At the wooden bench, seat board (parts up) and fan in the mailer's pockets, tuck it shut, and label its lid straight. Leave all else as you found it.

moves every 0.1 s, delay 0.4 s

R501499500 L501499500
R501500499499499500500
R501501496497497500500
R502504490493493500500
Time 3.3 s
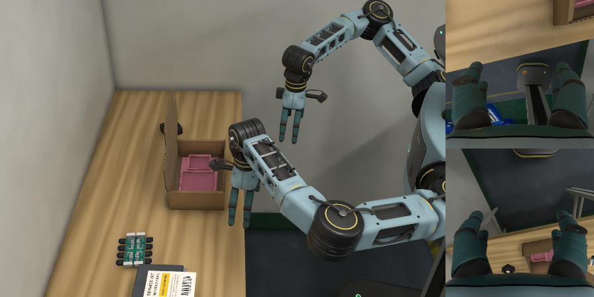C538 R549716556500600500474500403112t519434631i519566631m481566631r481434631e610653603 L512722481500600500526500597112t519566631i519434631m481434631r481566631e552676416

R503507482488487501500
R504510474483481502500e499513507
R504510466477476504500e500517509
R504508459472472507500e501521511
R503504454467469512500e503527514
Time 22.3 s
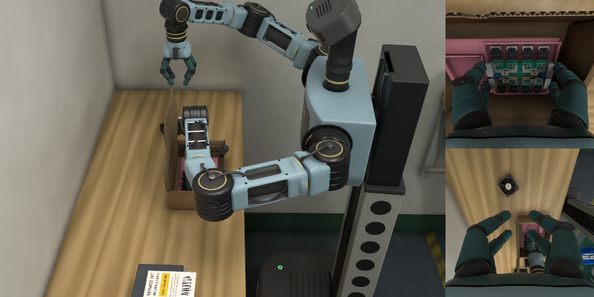C538 R464696591500600500600500498027t519479632i519522631m481522631r481478631e522667633 L479745529500600500496500400102t519559632i519441632m481441632r481559632e494688453

hold
L501501498499500500500
hold
L501501498
L501501498
hold
L501501498
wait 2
L501499500500500500500
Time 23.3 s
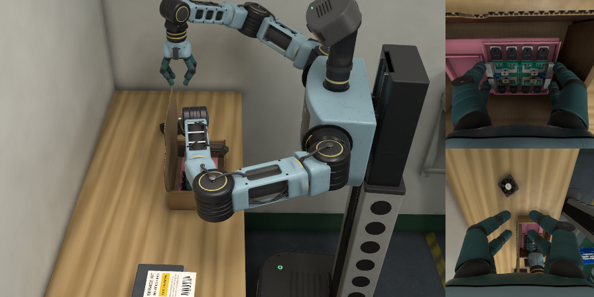C538 R464696591500600500600500498027t519479632i519522631m481522631r481478631e522667633 L479745528500600501496501400102t519558632i519440632m481441632r481559632e494688453

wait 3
L501501499499500500500t500490502i500517503m500516503r500485503
L501501498t500498501i500503501m500503501r500497501
L501500498t500502500i500498500m500498500r500502500
L501497499499500500500t500502500i500498500m500498500
L501487500
L501476500r500499500
L501462498500502500500t500502500r500501500
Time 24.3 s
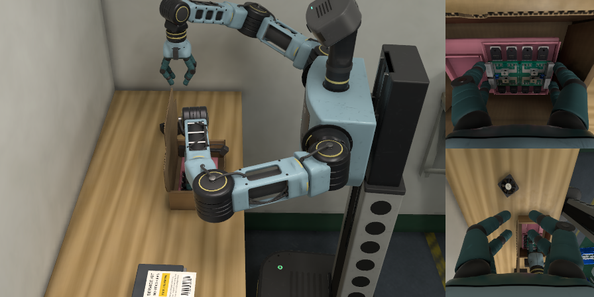C538 R464695591500600500600500498027t519479632i519522631m481522631r481478631e522667633 L479745528500600501496501400104t519559632i519439632m481440632r481560632e494688453

L502453495500505500500i500499500m500499500
L504450488500511500500t500502499m500499499r500503499
L507453480500518500500i500499499m500499499
L510460471499527500500m500499499
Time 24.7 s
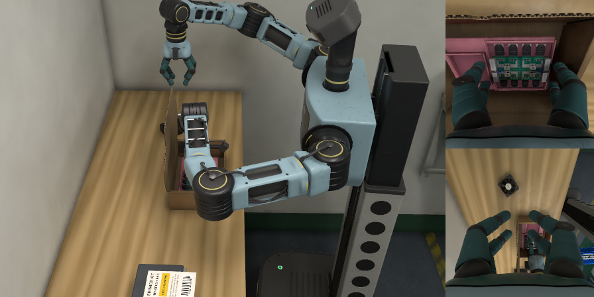C538 R463696591500600500600500498027t519479632i519522631m481522631r481478631e522667633 L479740528500600500496500400107t519561632i519438632m481438632r481561632e494687453

L511467464499533500500t500501500e513487472
L512473460499538500500i500499500m500499500
L513475458499540499500
L513476457499540499500
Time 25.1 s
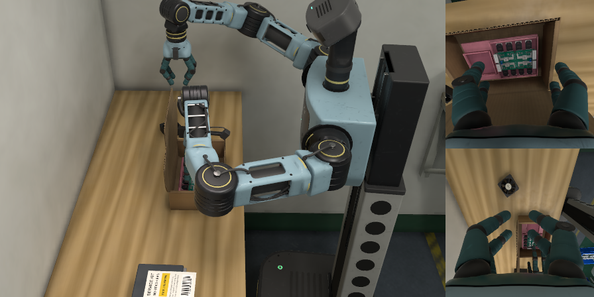C538 R464696591500600500600500498027t519479632i519522631m481522631r481478631e522667633 L480725524499600501483501402110t519563631i519437631m481437631r481563632e494681450

L511476457499540499500
L506476458499540500500e523493470
L501477459499541500500e523489474
L495478460499541500500e522490477
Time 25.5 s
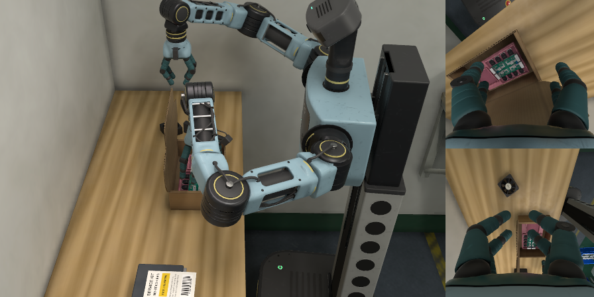C538 R464696591500600500600500498027t519479632i519522631m481522631r481478631e522667633 L483715511499600501444500417112t519564631i519436631m481436631r481564631e499678440

L489478461499540499500e518493482
L485480465499537499500e515491487
L484483470499532500500e511493491
L486487477499525500500e508496493
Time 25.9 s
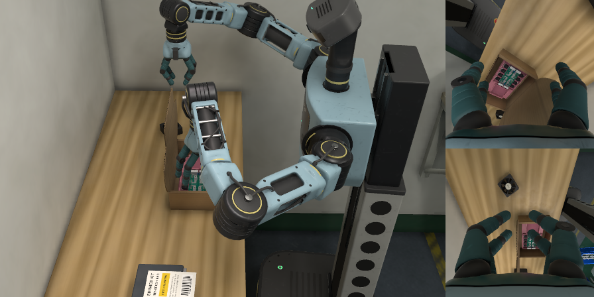C538 R464696591500600500600500498027t519479632i519522631m481522631r481478631e522667633 L485708498499600501413500450112t519564631i519436631m481436631r481564631e507676429

L490491484499518501500e504497497
L494494491
hold
hold
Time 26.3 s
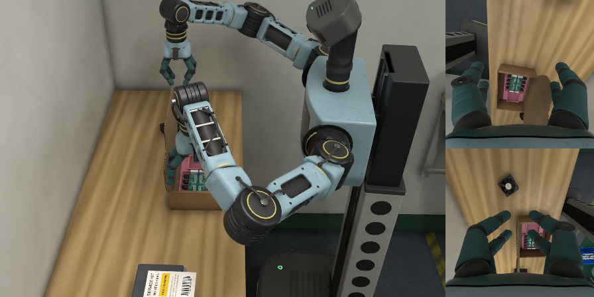C538 R464696591500600500600500498027t519479632i519522631m481522631r481478631e522667633 L480701487501600500401501489112t519564631i519436631m481436631r481564631e513673424

hold
L501500500500500500500
hold
hold
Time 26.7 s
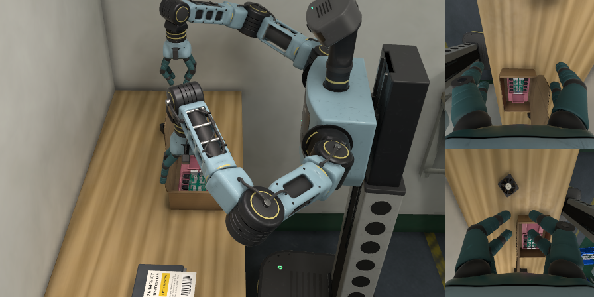C538 R464696591500600500600500498027t519479632i519522631m481522631r481478631e522666633 L477700484500600500400500501112t519564631i519436631m481436631r481564631e514672423

R501498500 L501498500
R501495500e499496499 L501495500e499496501
R501490500e499491499 L501489500e499490501
R502483500e499484499 L502483500e499484501
R502477500e499478499 L502477500e499478501
R502471501e499473499 L502471500e499473501
R501466501e499470498 L501466500e498470502
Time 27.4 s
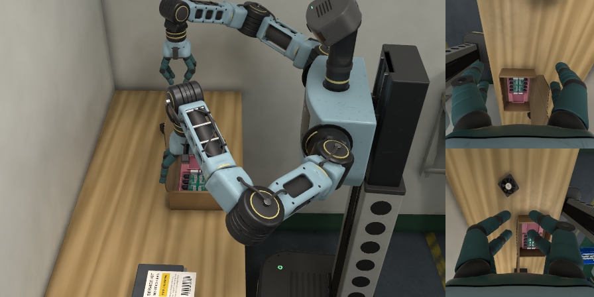C538 R463695591500600500600500498027t519479632i519522631m481522631r481478631e522666633 L477699483500600500400500501112t519564631i519436631m481436631r481564631e514672423

R501466500e499470497 L501466500e498469502
R501470500e499472498 L501470501e498472502
R501473500e499473499 L501473501e499473501
R501473500e499473499 L501473500e499473501
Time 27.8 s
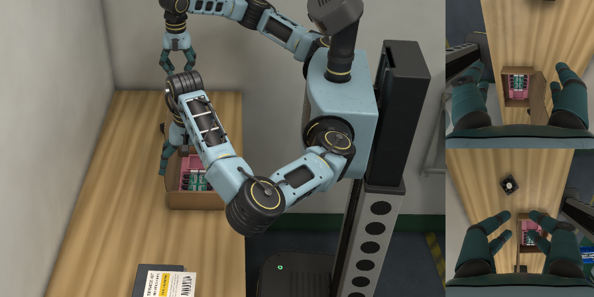C538 R464688591500600500600500498027t519479632i519522631m481522631r481478631e522660633 L477692483500600500400500501112t519564631i519436631m481436631r481564631e514666423

R501472500e499473499 L501471500e499472501
R501471500e499472499 L501470500e499472501
R501470500e499471499 L502470500e499471501
R501470501e499471499 L502470500e499471501
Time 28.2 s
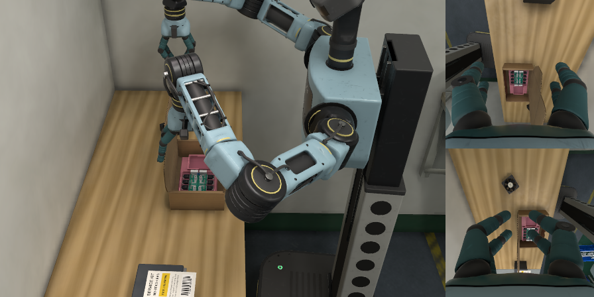C538 R464677591500600500600500498027t519479632i519522631m481522631r481478631e522650632 L477681484500600500400500501112t519564631i519436631m481436631r481564631e514656423

R502470501e499471499 L501470500e499471501
R502472500e499472499 L501472500e499472501
R502472500e499472499 L501472501e499472501
R501472500e499473499 L501473501e499472501
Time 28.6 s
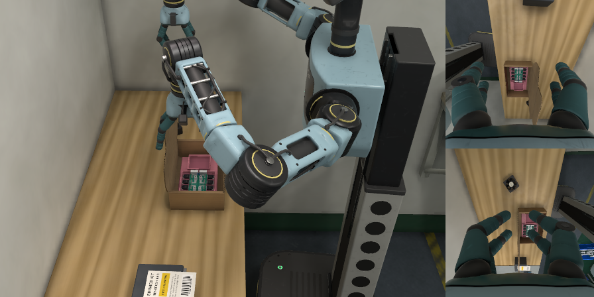C538 R463669591500600500600500498027t519479632i519522631m481522631r481478631e522641632 L477673483500600500400500501112t519564631i519436631m481436631r481564631e514647423

R501471500e499472499 L501471500e499472501
R501471500e499472499 L502471500e499471501
R502471500e499471499 L502471500e499471501
R502471500e499472499 L502471500e499471501
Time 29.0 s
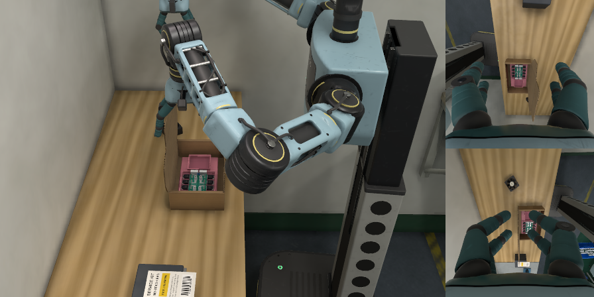C538 R464658591500600500600500498027t519479632i519522631m481522631r481478631e522632632 L477662483500600500400500501112t519564631i519436631m481436631r481564631e514638423

R502472501e499472499 L501472500e499472501
R501473501e499473499 L501473500e499473501
R501476500e499474500 L501476500e499474501
R501481500e499477500 L501480500e499477500
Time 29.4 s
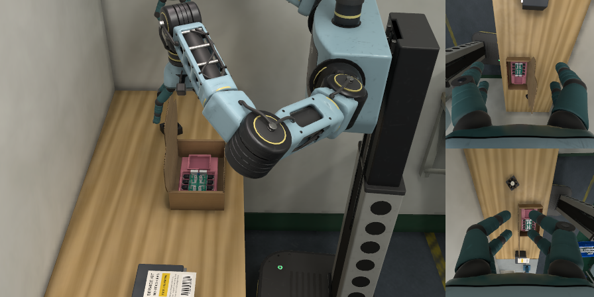C538 R463649591500600500600500498027t519479632i519522631m481522631r481478631e522622632 L477653483500600500400500501112t519564631i519436631m481436631r481564631e514628423

R502487500e499484500 L502487500e500484500
hold
hold
L501498501
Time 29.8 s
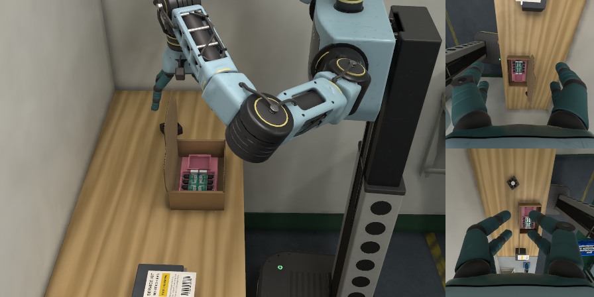C538 R463641591500600500600500498027t519479632i519522631m481522631r481478631e522613632 L477645483500600500400500501112t519564631i519436631m481436631r481564631e514619423

hold
hold
hold
R500505502500502500500t500491500i500508500m500509500r500491500e501497500 L502505500t500491500i500509500m500509500r500491500
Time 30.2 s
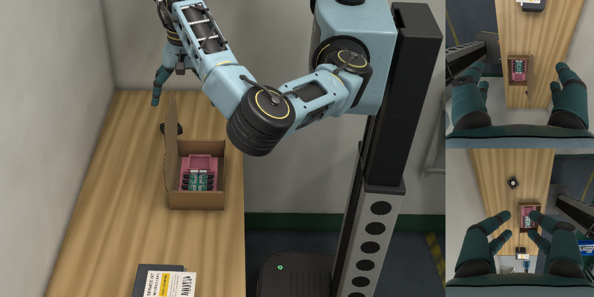C538 R464639591500600500600500498027t519479632i519522631m481522631r481478631e523609633 L477643483500600500400500501112t519564631i519436631m481436631r481564631e514615422

R498513503500504500500t500479500i500520500m500521500r500480500e503497502 L502513500t500488500i500512500m500512500r500489500
R496526505500508500500t500475500i500525500m500525500r500475500 L502527500t500489500i500511500m500511500r500489500
R494538507500512500500t500482499 L501539500t500489499i500510499m500510499r500490499
R493551509500517500500 L501553500t500489500i500511500m500511500r500490500
R492561510499520500500 L502562500t500488500i500511500m500511500r500489500
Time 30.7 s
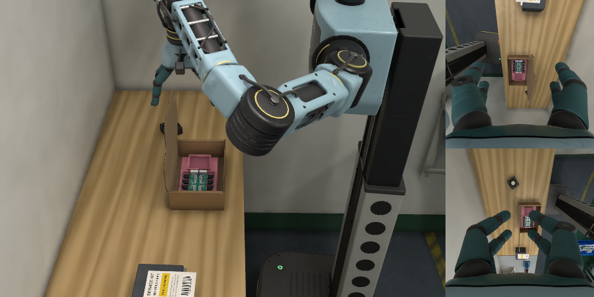C538 R463639591500600500600500497031t519477632i519523631m481523631r481477631e523609633 L477643484500600500400500501108t519562631i519437631m481438631r481562632e514615422

R492567510499521500500e501525507 L503567500t500488500i500512500m500512500r500489500
R493569510500522501500e500525505 L503569501t500488500i500511500m500511500r500489500
R494569509500522501500e499528503 L503569500t500488500i500511500m500511500r500489500
R494569509500522501500 L503568500t500488500i500512500m500512500r500488500e502517499
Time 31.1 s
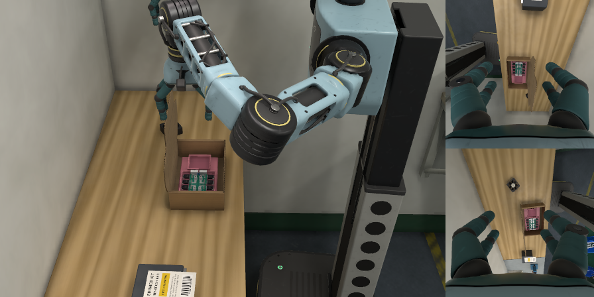C538 R461650593500600500599500485078t519452631i519546631m481546632r481453631e523612635 L477654483500600500400500501079t519546631i519452631m481452631r481548631e515620421

R494570509500522501500 L503562500t500495500i500512500m500512500r500488500
R494570508500522501500 L502553500t500495500i500506500m500506500r500494500
R494570507500522501500 L502540500t500497500i500506500m500506500r500494500
R494570507500522501500 L502527500t500496500i500505499m500505499r500495499
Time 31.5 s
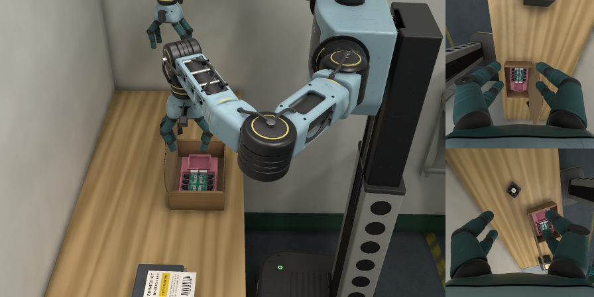C538 R458672596500600500592500462080t519452631i519548631m481548631r481452631e523620637 L477677484500600499400500501051t519531631i519465631m481465631r481536632e517627419

R495570507500522501500 L502514500t500491497i500513496m500513496r500487496
R495570507500522501500 Lt500499500i500502500m500501500r500498500
R497564506500520501500
R497557505500518501500e493523482 Lt500504501
